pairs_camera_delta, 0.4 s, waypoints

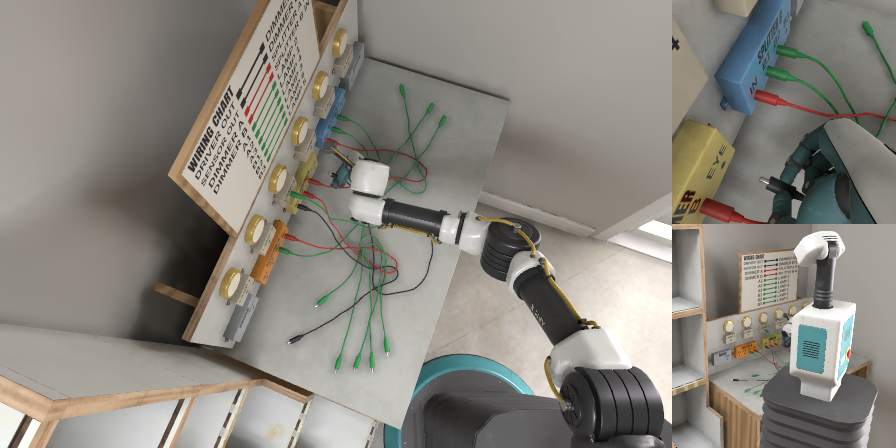R 0 -115 1230, -51 36 79, 37 -73 57, 1, tips 17 34 106, 19 55 108, 7 45 63, -10 43 56, -22 42 51. Base. Camera 1985, -6 -28 -96

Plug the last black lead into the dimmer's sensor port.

position x=+0 y=+0 z=+1 rotation rx=-0.1 ry=+0.1 rz=+0.0 grip=-1 thumb thumb_x=+1 thumb_y=+5 thumb_z=-2 index index_x=+1 index_y=-6 index_z=-3 middle middle_x=+0 middle_y=+0 middle_z=+0 ring ring_x=+0 ring_y=+0 ring_z=+0 little little_x=+0 little_y=+0 little_z=+0 | base forward=+0 left=+0 turn_left=+0.0
